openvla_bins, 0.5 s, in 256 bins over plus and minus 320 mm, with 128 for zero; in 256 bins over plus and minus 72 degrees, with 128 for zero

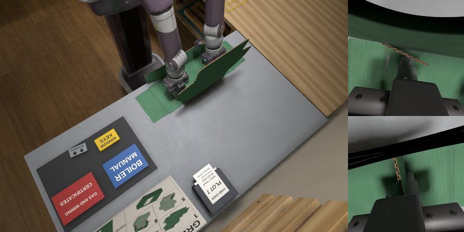R 11 -104 858, 3 41 91, -83 52 -21, 7. L 184 -199 878, 17 56 81, -80 55 -22, 0. Base. Camera 1607, 3 -34 -94

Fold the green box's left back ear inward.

128 128 128 128 128 128 15 132 116 131 126 129 132 0 128 128 128
